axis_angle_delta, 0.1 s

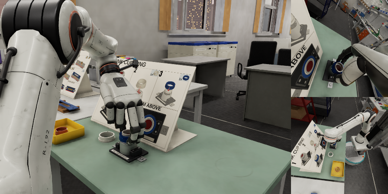R 559 158 66, 0 0 -100, -49 -87 0, 51, tips 22 31 176, 34 103 178, 8 102 178, -14 61 80, -32 60 72. Camera -11 -232 371, 84 48 -26, 50 -87 1

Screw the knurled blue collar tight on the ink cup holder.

position: 0.0 0.0 0.0; gripper: 5.5; thumb: 0.0 -0.3 0.0; index: 0.0 0.3 0.0; middle: 0.0 0.3 0.0; ring: 0.0 0.0 0.0; little: 0.1 0.0 0.0
